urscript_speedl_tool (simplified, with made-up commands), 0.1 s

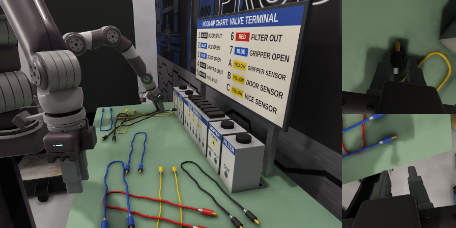R -193 283 374, 0 100 0, 7 0 -100, 30. L -69 429 1241, 30 91 28, 68 0 -73, 27. Base. Camera 448, 0 35 94, 100 1 0

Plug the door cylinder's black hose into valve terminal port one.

right: speedl(in_tool([0.000, 0.000, 0.000, 0.00, 0.00, 0.00]), a=5)
right: rq_move(174)
left: speedl(in_tool([-0.027, -0.012, -0.001, 0.00, 0.00, 0.00]), a=5)
left: rq_move(183)
set_base([0.000, 0.000, 0.00])
